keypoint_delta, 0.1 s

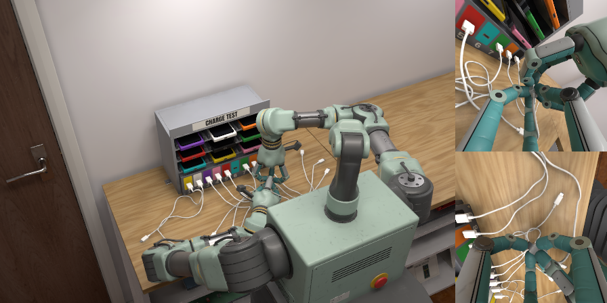R 100 1158 1183, 0 100 -1, -18 -1 -98, 15, tips 0 -14 131, 15 8 132, -13 6 132. L 96 1155 1162, 23 14 96, 13 -99 11, 3, tips 0 13 145, 6 -5 143, -5 -6 144. Base. Camera 1253, -2 66 75, 100 3 0

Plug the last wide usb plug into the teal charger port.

R512484511501501505500501496t500498501i501501500m499501500 L500500501496485504492521499t500476484i475516477m525517476 B500500500
